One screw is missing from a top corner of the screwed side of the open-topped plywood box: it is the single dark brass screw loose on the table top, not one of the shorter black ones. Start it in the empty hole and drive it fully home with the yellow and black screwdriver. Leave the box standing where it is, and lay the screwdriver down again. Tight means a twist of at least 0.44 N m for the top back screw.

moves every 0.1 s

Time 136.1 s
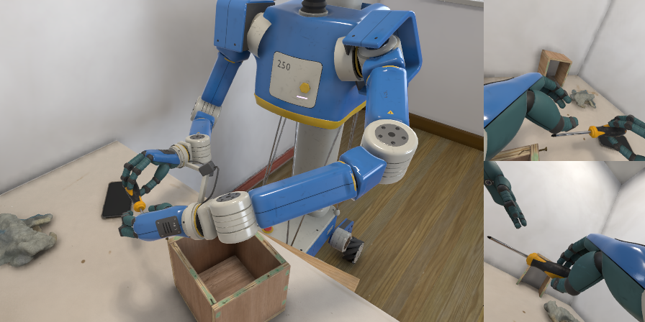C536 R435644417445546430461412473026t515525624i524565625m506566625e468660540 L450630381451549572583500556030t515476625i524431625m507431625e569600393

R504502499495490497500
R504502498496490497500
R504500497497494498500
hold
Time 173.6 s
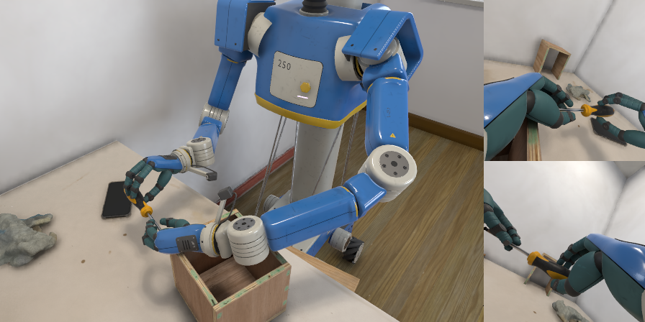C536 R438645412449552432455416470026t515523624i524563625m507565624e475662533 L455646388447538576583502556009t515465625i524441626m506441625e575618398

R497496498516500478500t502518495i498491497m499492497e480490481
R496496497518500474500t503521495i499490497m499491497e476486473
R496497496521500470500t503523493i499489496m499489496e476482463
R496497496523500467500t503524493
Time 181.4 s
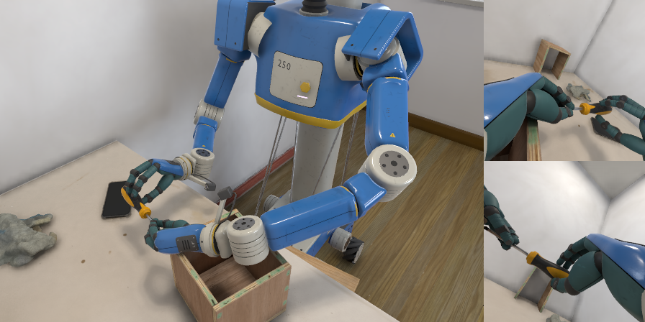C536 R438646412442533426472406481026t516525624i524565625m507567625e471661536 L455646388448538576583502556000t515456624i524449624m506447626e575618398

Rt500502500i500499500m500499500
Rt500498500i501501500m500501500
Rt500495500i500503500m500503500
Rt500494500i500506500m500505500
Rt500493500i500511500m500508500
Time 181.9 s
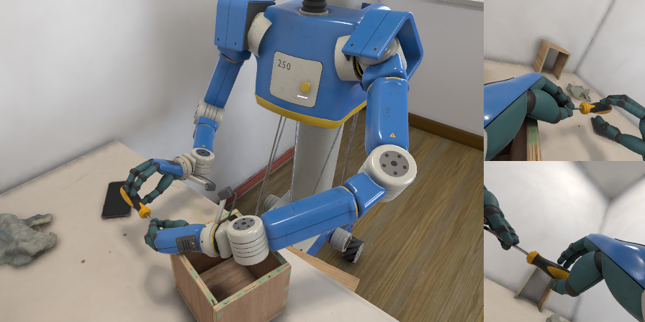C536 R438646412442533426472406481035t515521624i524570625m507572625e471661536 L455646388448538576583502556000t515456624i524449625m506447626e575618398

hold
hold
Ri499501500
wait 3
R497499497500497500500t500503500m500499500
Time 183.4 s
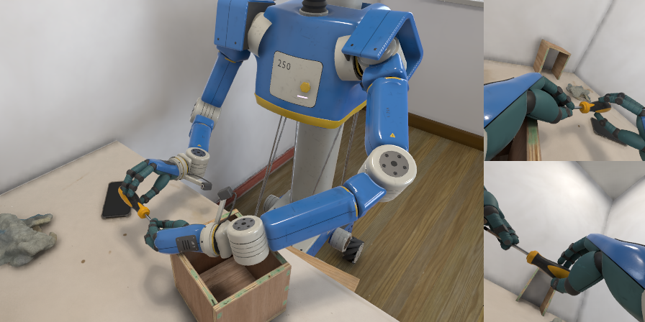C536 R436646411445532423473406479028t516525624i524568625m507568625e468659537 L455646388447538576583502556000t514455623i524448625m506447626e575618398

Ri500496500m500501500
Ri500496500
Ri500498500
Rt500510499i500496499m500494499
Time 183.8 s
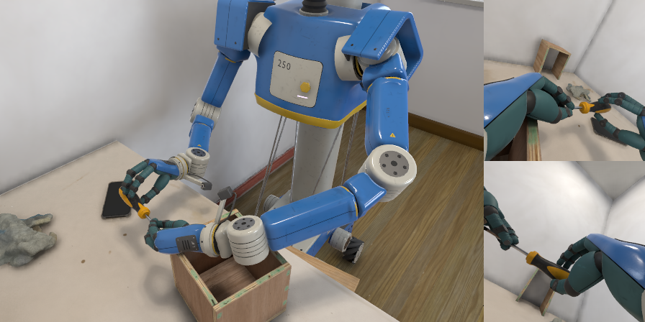C536 R436645411445532423473406479030t515522624i524565626m507569625e468659537 L455646388448538576583502556000t514455623i524448625m506447626e575618398

Rt501518496i499493497m499490497
Rt501514497i499494498m500493498
R500500499t501515497i499492498m500493498 Lt502496499
R501500498501500499500t501516496 Lt501499500i499499500m500501499
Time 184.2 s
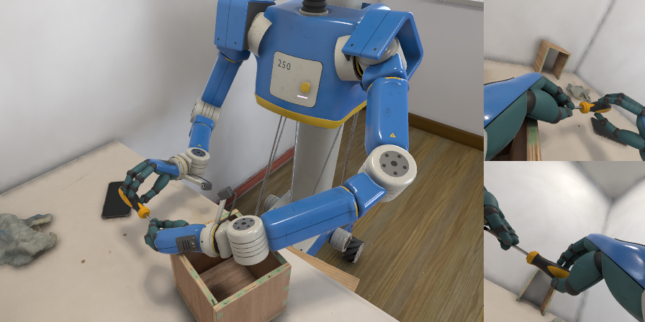C536 R436646411445532423473406479025t515525624i524564625m507566625e468659537 L455646388447538576583502556000t514455623i524448625m506447626e575618398

R502499497502500497500t501518495i499490497m499491497 Lt501505500i500496500m500497499
R502498497506501493500t502520494i498488496m499489496 Lt501509501i501493501m500494500
R503497498509501489500t502522493i498487496m499488495 Lt501509501i500493501
R503496498512501485500t503525492i498487496m500487495 Li500493501m501496500
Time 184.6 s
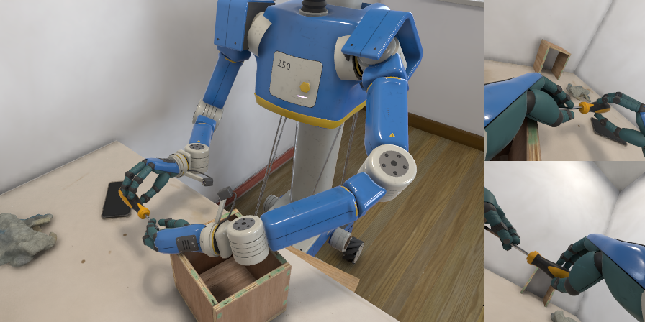C536 R436646411447543427465410473024t515525624i524563625m506565625e470660535 L455646388447538576583502556006t515463624i524443625m506442626e575618398

R503495498513502482500t503526492
R503495498515502479500e487493482 Li500499500
R503496498518502475500e483489475 Li500501500
R501496497521502471500e482485465 Lm500501500
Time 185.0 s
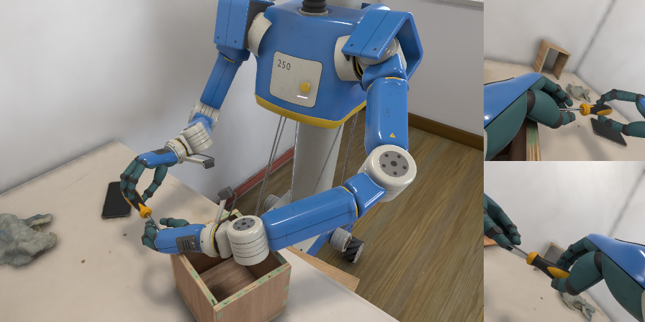C536 R437645412461570440440431459024t514525624i524563625m507565625e466658529 L455646388447538576583502556010t515465625i524440625m507440625e575618398

R500496495523502467500e484481455
R499496495525501465500
R498497494525500464500
R498497494525499464500t505527491
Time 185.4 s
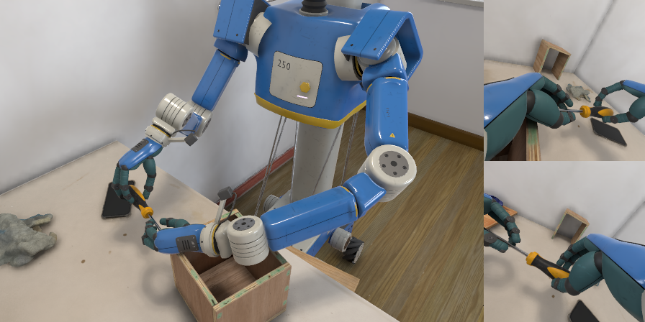C536 R437646411500595469418482446024t514525624i524562625m507565625e461650511 L455646388447538576583502556009t515465625i524441625m507441625e575618398

R498498494525499463500e484461451 Lt500495500i500505500m500505500
R498500494525499463500e483456455
R498501494524500465500e480452462 Lt500495500i500505500m500505500
R499501494523500466500e484451466 Lt500495500i500506500m499500500
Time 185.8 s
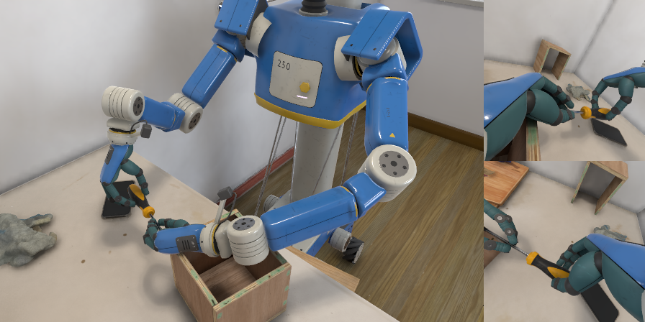C536 R437646411548588502424542450024t514525624i524563625m507565625e454633493 L455646388447538576582502557001t515461625i524445626m507445626e575618398

R499500495520501470500 Lt500496498i499501499m499502499
R501500496513500480500 Lt500494497i499502498m500503498
R503499497504500493500t504520494i499491497m499491497
R504497499492499510500t501507499i500497499m500497499 Lt500492498i500502500m500504499
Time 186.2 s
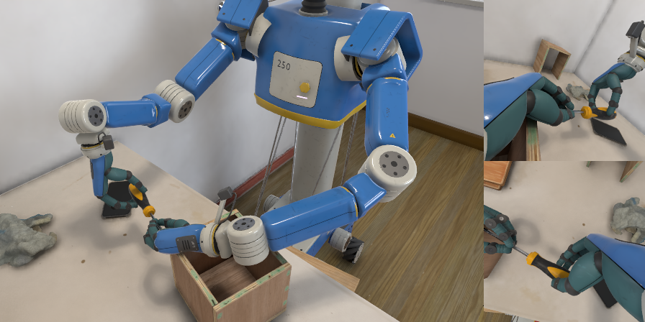C536 R437646411570569516440570461024t514525624i524563625m507565625e451620485 L455646388447538576583502556000t516460624i523448624m507446625e575618398

R505496500483499524500t500499500i500501500m500501500
R506496501478499532500t500497500i500503500m500503500
R507496501476499534500t500495500i500505500m500504500
R507498503475499535500t501490500i500513500m500511500 Lm500504498
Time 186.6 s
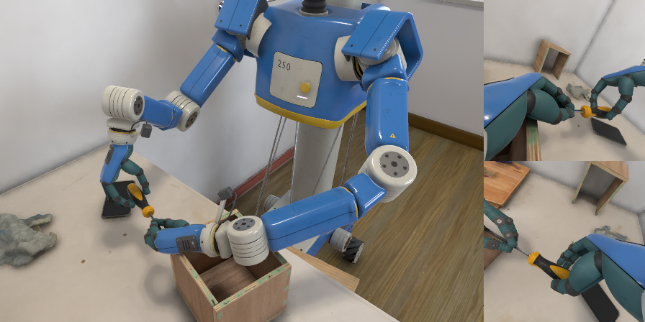C536 R438645411537593494421528446030t514522624i524566625m507568625e453636498 L455646388448538576583502556000t516458624i523450625m506446626e575618398

R506499504476500535500t501494500i500511500m500510500
R505501505476500534500i500507500m500506500 Lt499495498
R504502504476499534500t500501500
R504503504476499534500
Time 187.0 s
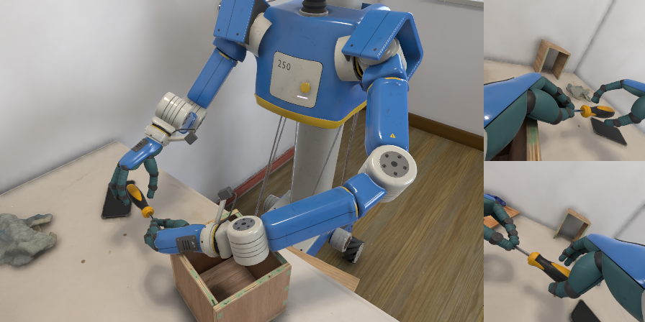C536 R438645411490592461422469446046t515516624i524577625m507578625e457650517 L455646388448538576583502556000t516458624i523449625m507446626e575618398

R504503504476500534500e515521545
R503504504478500530500
R502504503481499527500
R501505502484499523500
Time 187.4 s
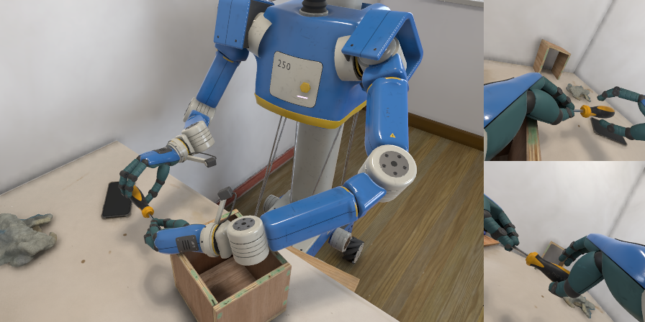C536 R438645412456563436446425463045t515517624i524577625m507578625e464657532 L455646388448538576583502556000t516458624i523450625m507446626e575618398

R500505501486500520500e513507512
R500505500487500518500e507503506
R500503499489500516500e501500502
R500502500493500510500
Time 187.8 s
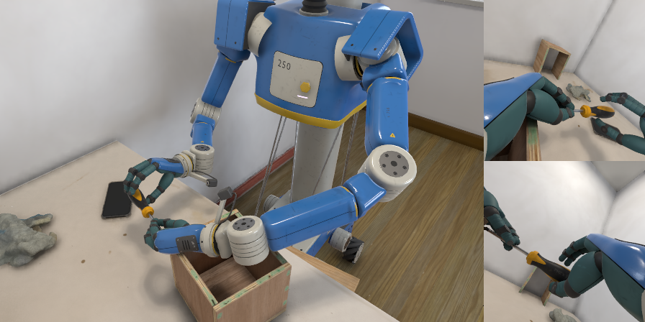C536 R438646412443537426468408478045t515517624i524577625m507578625e468659536 L455646388448538576583502556000t516459624i523450625m507446626e575618398

R499500500497500504500
hold
hold
R501500501500501500500t500504500i500495500m499495500
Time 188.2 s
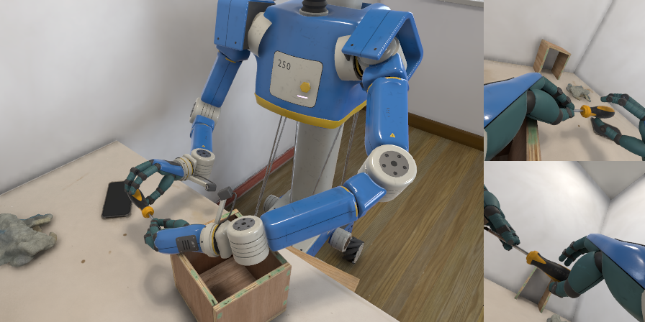C536 R438646412442533426472406481045t515517624i524577625m507577625e467659536 L455646388447538576583502556000t516459624i523450625m507446626e575618398

R502501501499502500500t500506500i499498500m499497500
R502501501t500504500i500496500m500496500
R500501500500501499500t500504500i500495500m500495500
Rt500504500
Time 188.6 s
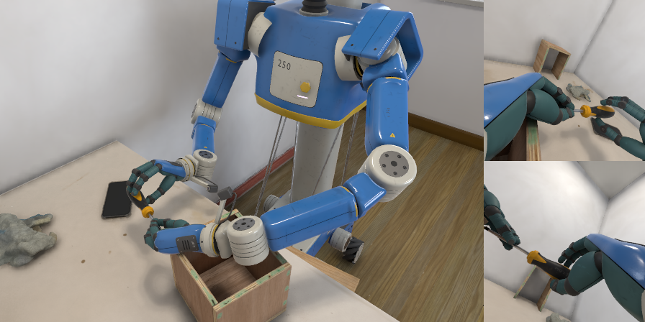C536 R439647413441532426471406482034t515522624i524571625m506571625e468660536 L455646388447538576583502556000t516458624i523450625m507446626e575618398

Rt500504500i500495500m500495500
Rt500504500i500496500m500495500 Lm499505497
R500499500t500499500i500496500m500499500
Ri500498500m500501500
Rt501512497i499497499m500495498
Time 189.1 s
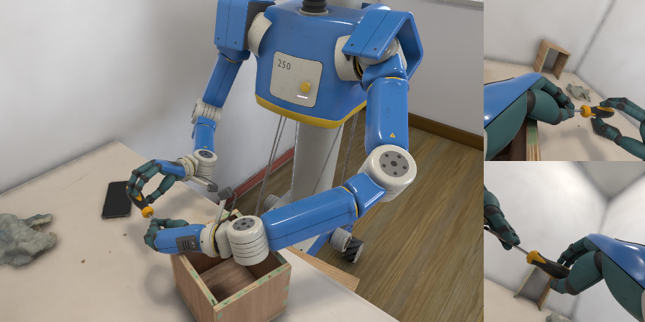C536 R439647413441533426471406482030t515522625i524566625m506569626e469660536 L455646388447538576583502556000t516459624i523449625m506447625e575618398

Rt502523494i499493498m500490497
Rt502528491i498489496m499487495 Lt500497499m500504498
R501499498i498488496 Lt500499500i500500499m500501500
R501499497502500498500m499487495 Lt500501500i500499500m500499500
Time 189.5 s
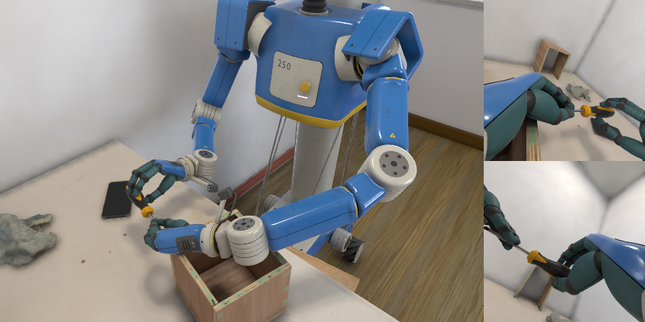C536 R439647412441533427471406482026t515526624i523566625m506567625e469660536 L455646388447538576583502556000t516459624i523450625m506446625e575618398

R500497497506500492500 Lt500503500i500496501m500497500
R500495497510500486500 Lt500505500i500494501m500495500
R499494497513500483500
R499495497514500481500e493496487
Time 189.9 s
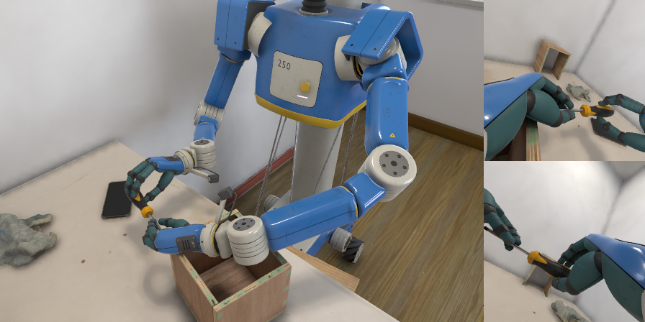C536 R438646412447551432456415471025t514526624i523566625m506567625e471661534 L455646388447538576583502556005t516463624i523444625m506442625e575618398

R498494497515500479500e485492482 Lt499501500i500497500
R498494497517500476500e482489475 Lt499501500
R497494496520500472500
R496495495522500469500
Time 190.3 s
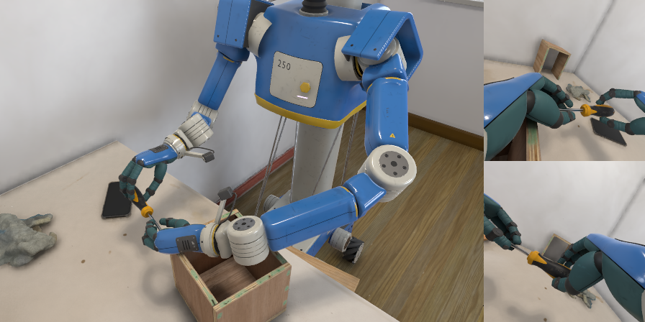C536 R438645412469579448431443455025t514526624i523566625m506567625e465656524 L455646388447538576583502556008t516464624i523441625m506441625e575618398

R496497495524500467500 Lt500501500
R495498495525500465500
R495499495524500464500e487466449
R496500495524500464500e483461455 Lt500495500i500505500m500505500
